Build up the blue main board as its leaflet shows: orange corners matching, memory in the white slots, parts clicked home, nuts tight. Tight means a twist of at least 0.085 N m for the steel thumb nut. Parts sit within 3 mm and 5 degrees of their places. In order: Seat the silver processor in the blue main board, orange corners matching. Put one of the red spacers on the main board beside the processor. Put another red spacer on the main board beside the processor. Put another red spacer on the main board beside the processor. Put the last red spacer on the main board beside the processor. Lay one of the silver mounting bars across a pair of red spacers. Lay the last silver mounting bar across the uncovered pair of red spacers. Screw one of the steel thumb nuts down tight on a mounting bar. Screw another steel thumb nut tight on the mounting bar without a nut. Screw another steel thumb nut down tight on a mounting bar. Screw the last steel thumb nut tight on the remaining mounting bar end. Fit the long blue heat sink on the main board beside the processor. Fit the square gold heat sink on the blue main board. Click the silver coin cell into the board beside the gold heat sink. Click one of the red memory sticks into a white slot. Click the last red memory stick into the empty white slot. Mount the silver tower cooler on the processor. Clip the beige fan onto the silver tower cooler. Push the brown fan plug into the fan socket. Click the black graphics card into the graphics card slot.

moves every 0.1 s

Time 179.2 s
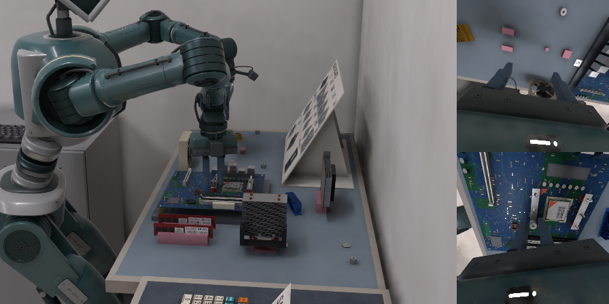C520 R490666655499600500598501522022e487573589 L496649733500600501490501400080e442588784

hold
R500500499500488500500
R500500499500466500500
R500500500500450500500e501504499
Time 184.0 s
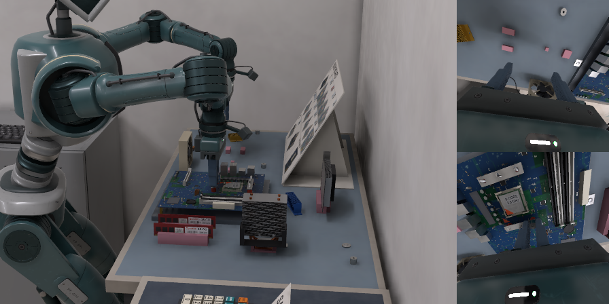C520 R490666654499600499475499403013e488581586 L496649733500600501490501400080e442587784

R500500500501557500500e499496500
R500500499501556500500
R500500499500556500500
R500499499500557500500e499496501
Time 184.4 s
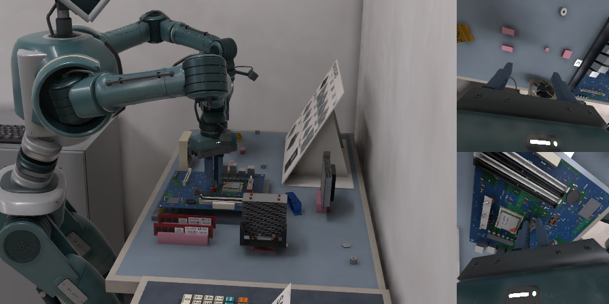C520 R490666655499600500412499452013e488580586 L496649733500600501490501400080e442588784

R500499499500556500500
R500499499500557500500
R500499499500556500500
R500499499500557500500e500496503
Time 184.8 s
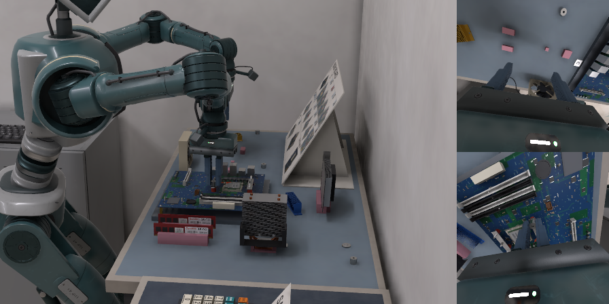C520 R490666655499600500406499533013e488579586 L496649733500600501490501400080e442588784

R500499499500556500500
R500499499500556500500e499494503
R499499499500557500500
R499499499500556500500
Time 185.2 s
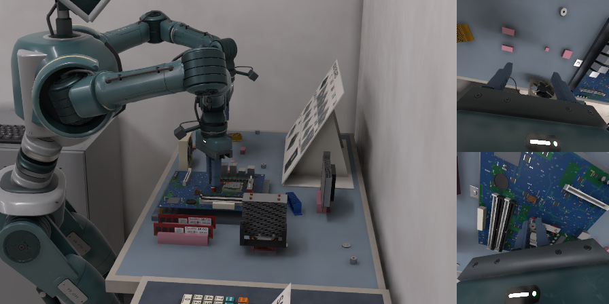C520 R490666654500600500461500592013e488577587 L496650733500600501490501400080e442588784

R499499499500557501500e499494503
R499499499500556501500
R499499500500556500500
R499499500500557500500 L500500500
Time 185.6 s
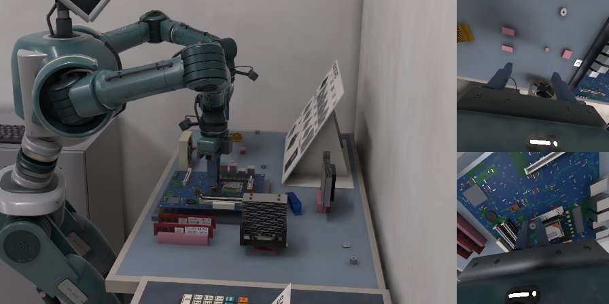C520 R490666654500600500542500591013e487576588 L496649733500600501490501400080e442588784

R499499500500556500500
R499499500500556501500e499494503
R499499500500556501500
R499499500500543500500
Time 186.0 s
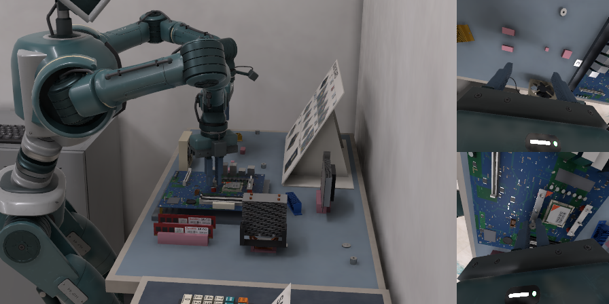C520 R490666654499600500595501532013e487574589 L496649733500600501490501400080e442588784

R500499500500522500500
hold
hold
R500499500500500500510
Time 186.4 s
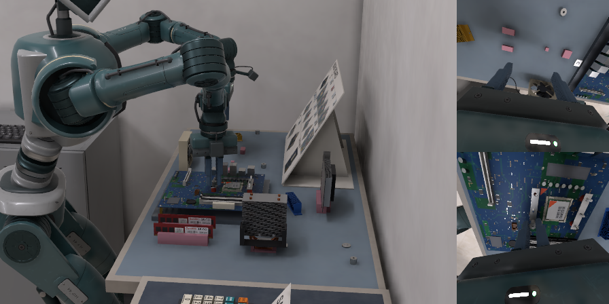C520 R490666654499600500598501522013e487573589 L496649733500600501490501400080e442588784

R500499500500500500509
hold
hold
R500501500500496500500
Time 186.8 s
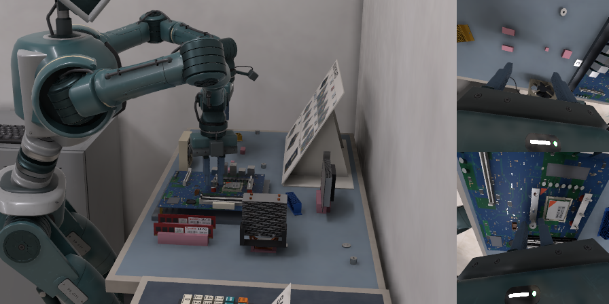C520 R490666654499600500597501522022e487573589 L496649733500600501490501400080e442588784

R500501500500477500500
R500500500500456500500
R500500500500446500500e501504498
R500500500500443500500
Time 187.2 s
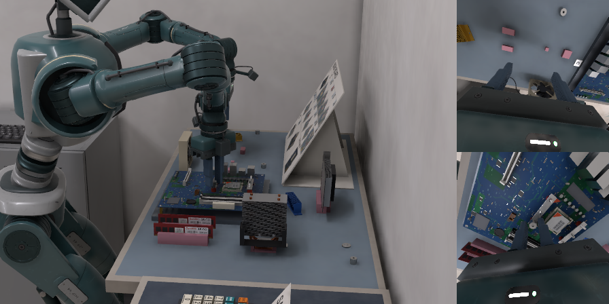C520 R490666654499600500565501576022e487575588 L496649733500600501490501400080e442588784

R500500500500443500500
R500500500500444500500e500503499
R500500500500443500500
R500500500500444500500
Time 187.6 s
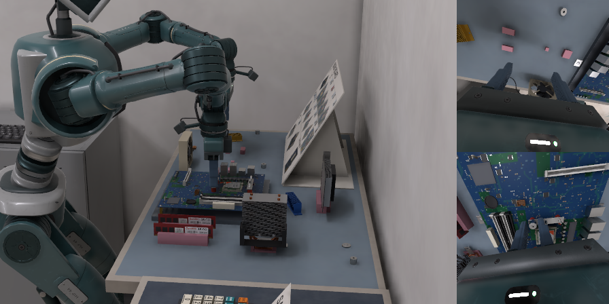C520 R490666654499600500488500599022e488577587 L496649733500600501490501400080e442588784

R500500499500444500500
R500500500500443500500e500500498
R500500500500444500500
R500500500500444499500
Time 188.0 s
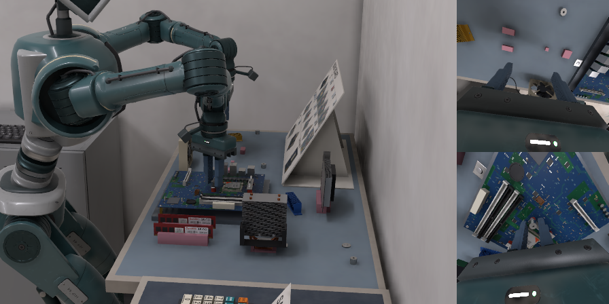C520 R490666654499600500419499558022e488578587 L496649733500600501490501400080e442588784

R500500500500444500500
R500500500500443500500e500501498
R500500500500443500500
R500500500500444500500
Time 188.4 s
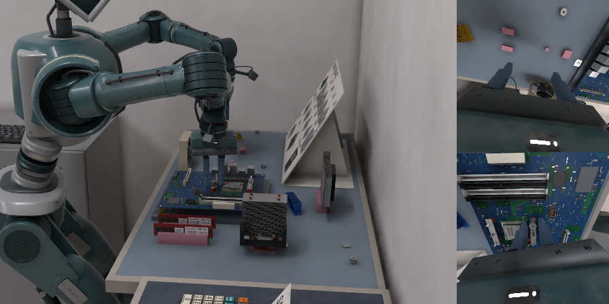C520 R490666654499600500402499478022e488579586 L496649733500600501490501400080e442588784

R500500500500444500500
R500500500500444500500e500501500
R500500500500444500500
R500500500500443500500
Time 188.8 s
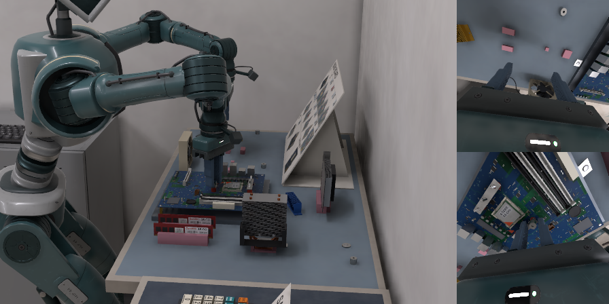C520 R490666654499600500450500413022e488580585 L496649733500600501490501400080e442588784

R500500500500443500500
R500500500500444500500e500499500
R500500500500444500500
R500500500500443500500
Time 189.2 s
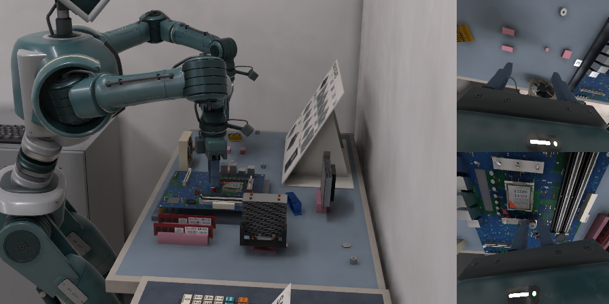C520 R490666654499600500530500405022e488581585 L496649733500600501490501400080e442588784

R500500500500444500500
R500500500499444500500e501501501
R500500500499444499500
R500500500500447500500
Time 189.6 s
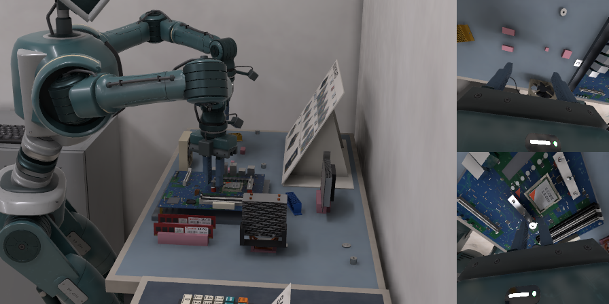C520 R490666654499600500591500458022e488582585 L496649733500600501490501400080e442587784

R500500500500467500500
R500500500500488500500
hold
hold
hold
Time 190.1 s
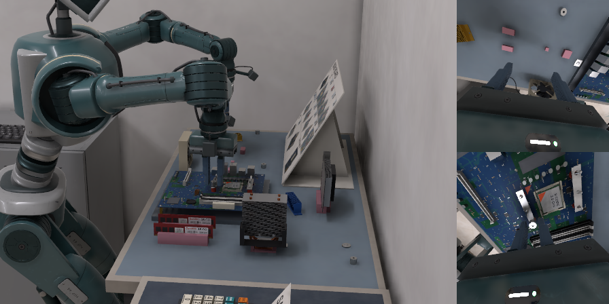C520 R490666654499600500597501476022e488583584 L496649733500600501490501400080e442587784

hold
hold
R500501500
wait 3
R500500500500500500486
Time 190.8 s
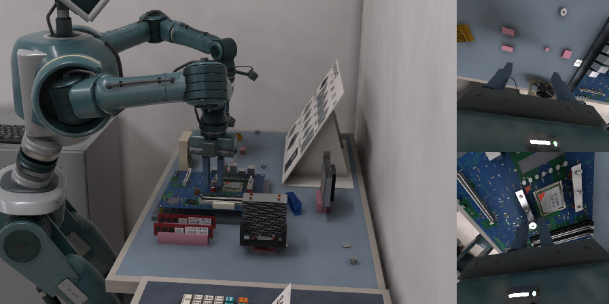C520 R490666654499600500597501476022e488583584 L496649733500600501490501400080e442587784

hold
hold
hold
R500500500500512500500e500497502
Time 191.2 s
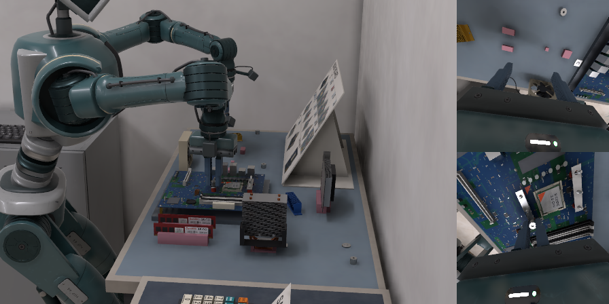C520 R490666654499600500597501476013e488583584 L496649733500600501490501400080e442587784

R500500500500534500495
R500500500500551500500
R500500500500556500500e500498501
R500500500500557500500
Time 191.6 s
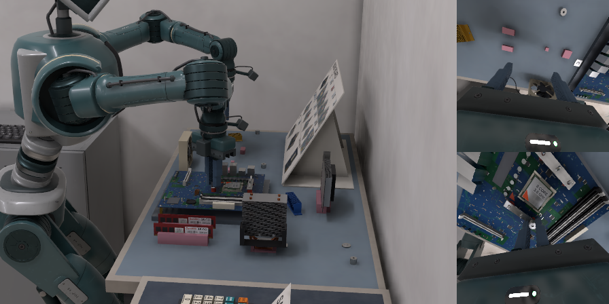C520 R490666654499600500564500423013e488582585 L496649733500600501490501400080e442587784

R500500500500557500500e499495500
R500500500500556500500
R500500500500557500500
R500500499500557500500
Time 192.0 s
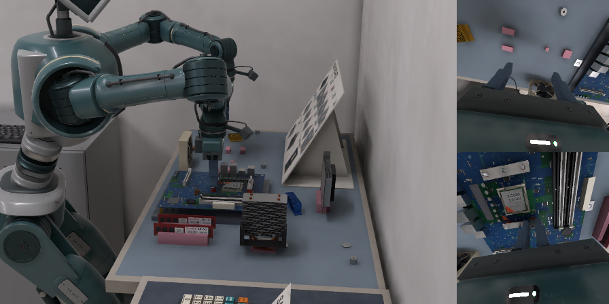C520 R490666654499600500487500401013e488582585 L496649733500600501490501400080e442588784

R500500499500557500500e500497502
R500500499500556500500
R500500499500556500500
R500500499500557500500e499496501
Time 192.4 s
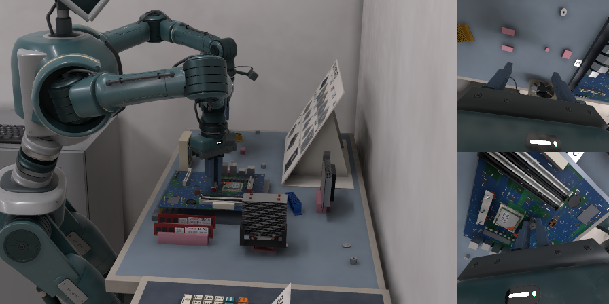C520 R490666655499600500417499444013e488581586 L496649733500600501490501400080e442587784

R500500499500556500500
R500500499499556500500
R500500499499556500500
R500500499500556500500e499494500
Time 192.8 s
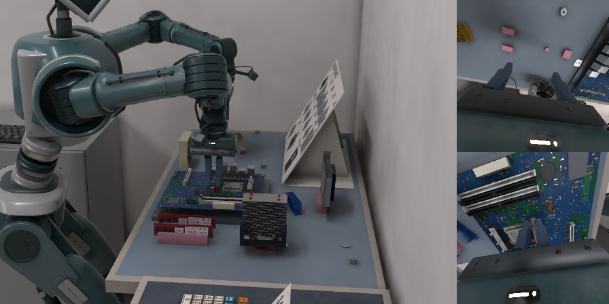C520 R490666655499600500403499523013e488580586 L496649733500600501490501400080e442588784

R499500499500556500500
R499500499500557500500
R499500499500556500500
R499499499500556500500e499494502
